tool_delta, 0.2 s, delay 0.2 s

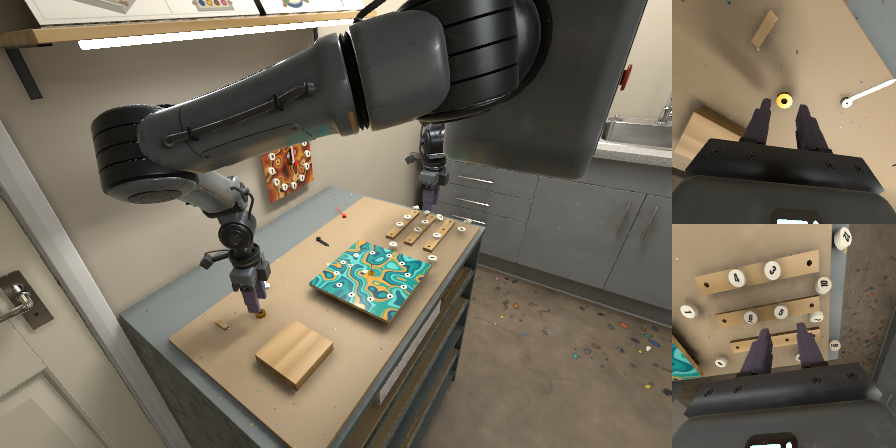R 271 529 960, 0 100 0, 60 0 80, 36. L -232 571 598, 0 100 0, 13 0 99, 37. Base. Camera 633, -4 52 85, 100 7 0

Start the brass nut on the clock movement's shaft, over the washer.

R500500500 L500501506500500500500 B500500500
